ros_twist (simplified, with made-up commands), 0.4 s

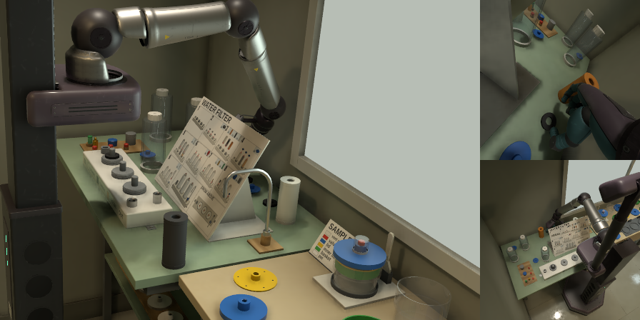R 579 184 66, 1 -3 -100, -9 100 -4, 38, tips 15 10 114, 15 83 115, 6 43 74, -10 40 66, -21 39 59. Base. Camera -294 -1384 744, 45 82 -35, 89 -45 8

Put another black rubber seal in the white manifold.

twist: {linear: {x: 0.029, y: -0.004, z: -0.082}, angular: {x: 0.05, y: 0.03, z: -0.35}}
gripper: {position: 0.038}
thumb: {thumb_x: 0.000, thumb_y: 0.000, thumb_z: 0.000}
index: {index_x: 0.000, index_y: 0.000, index_z: 0.000}
middle: {middle_x: 0.000, middle_y: 0.000, middle_z: 0.000}
ring: {ring_x: 0.000, ring_y: 0.000, ring_z: 0.000}
little: {little_x: 0.000, little_y: 0.000, little_z: 0.000}
cmd_vel: {linear: {x: 0.000, y: 0.000}, angular: {z: 0.000}}
